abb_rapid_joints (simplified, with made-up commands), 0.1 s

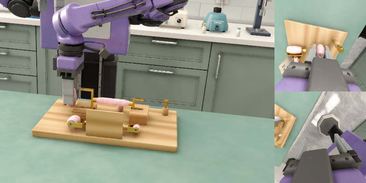R joints 147 39 79 123 105 109 -90, 291 -82 255, 0 0 -100, -72 -70 0, 94. L joints 111 15 66 78 86 92 115, 551 40 62, 0 0 -100, -100 6 0, 29. Torso joints 669. Camera 1467 230 437, -94 -1 -35, -4 100 7
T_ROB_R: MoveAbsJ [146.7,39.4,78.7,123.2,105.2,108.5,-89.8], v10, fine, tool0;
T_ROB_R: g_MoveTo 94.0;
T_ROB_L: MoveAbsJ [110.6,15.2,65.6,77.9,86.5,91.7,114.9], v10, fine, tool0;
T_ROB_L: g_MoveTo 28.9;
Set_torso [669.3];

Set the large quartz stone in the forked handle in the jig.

T_ROB_L: MoveAbsJ [110.8,16.1,65.4,78.6,86.4,91.7,114.5], v40, fine, tool0;
T_ROB_L: g_MoveTo 0.0;
